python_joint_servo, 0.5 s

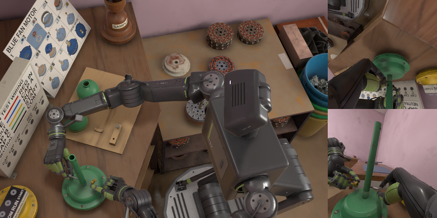R joints 67 23 -55 37 138 -77 -63, 604 -92 117, -21 72 -66, 43 67 60, 3, tips 15 33 124, 16 57 125, 6 45 62, -10 43 56, -22 41 51. L joints 75 33 -87 112 48 -47 -111, 522 -33 107, 82 -55 -11, 31 27 91, 0, tips 15 -39 125, 16 -54 126, 7 -43 68, -10 -42 60, -22 -40 55. Torso joints 327. Base. Camera 431 459 1433, -15 -48 -86, -97 25 3
right.servo_j([1.176, 0.404, -0.959, 0.645, 2.412, -1.337, -1.092])
right.gripper.move(0.003)
right.move_thumb(0.015, 0.033, 0.124)
right.move_index(0.016, 0.057, 0.125)
right.move_middle(0.006, 0.045, 0.062)
right.move_ring(-0.010, 0.043, 0.056)
right.move_little(-0.022, 0.041, 0.051)
left.servo_j([1.313, 0.578, -1.512, 1.960, 0.841, -0.817, -1.939])
left.gripper.move(0.000)
left.move_thumb(0.015, -0.039, 0.125)
left.move_index(0.016, -0.054, 0.126)
left.move_middle(0.007, -0.043, 0.068)
left.move_ring(-0.010, -0.042, 0.060)
left.move_little(-0.022, -0.040, 0.055)
torso.move(0.327)
base.move(0.000, 0.000, 0.000)

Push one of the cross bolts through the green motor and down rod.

right.servo_j([1.147, 0.436, -0.955, 0.738, 2.408, -1.293, -1.061])
right.gripper.move(0.000)
right.move_thumb(0.016, 0.044, 0.121)
right.move_index(0.018, 0.045, 0.121)
right.move_ring(-0.011, 0.043, 0.055)
right.move_little(-0.021, 0.041, 0.051)
left.move_thumb(0.016, -0.046, 0.123)
left.move_index(0.016, -0.050, 0.125)
left.move_little(-0.021, -0.040, 0.055)
